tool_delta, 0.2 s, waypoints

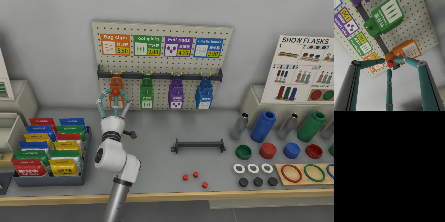R -141 674 731, -7 -4 100, -87 50 -4, 33, tips 0 -22 199, 21 12 199, -20 12 199. Base. Camera 925, 6 72 70, 100 -9 0

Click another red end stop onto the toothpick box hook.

R502493459500501500501t500501500i499499501m500500500 B499500500
